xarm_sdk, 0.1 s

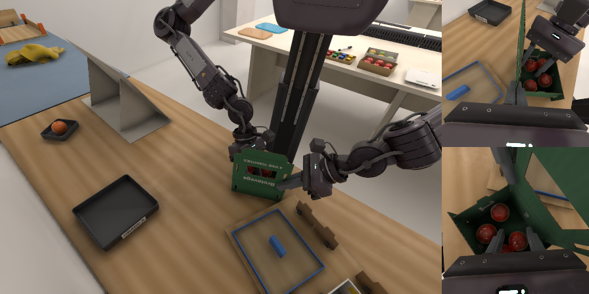R 404 -79 834, 31 33 -89, 88 -45 14, 47. L 446 5 886, 4 -71 -71, -100 -6 0, 1. Base. Camera 848 -42 1373, -69 -22 -69, -32 95 2
right.set_servo_cartesian([403.5, -78.8, 833.6, 171.1, -25.7, 66.8])
right.set_gripper_position(365)
left.set_servo_cartesian([445.5, 5.2, 886.1, -179.7, -45.0, -87.0])
left.set_gripper_position(8)
base.move(0.0, 0.0, 0.0)

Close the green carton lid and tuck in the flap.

right.set_servo_cartesian([403.5, -78.8, 833.5, 171.0, -25.7, 66.8])
left.set_servo_cartesian([445.4, 5.4, 885.3, -179.9, -45.0, -86.9])
left.set_gripper_position(20)
base.move(-0.1, 0.0, 0.0)
